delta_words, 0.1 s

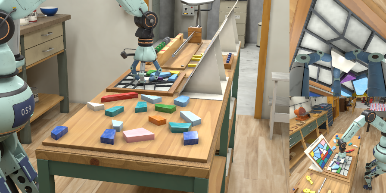R 1 490 1765, -2 100 -2, 20 2 98, 37, tips 0 -24 132, 27 12 132, -23 10 131. Base. Camera 519, 0 30 95, 100 0 0

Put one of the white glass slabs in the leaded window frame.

R down 2 tipaway 0 close 15t500501499i480495489m516500493
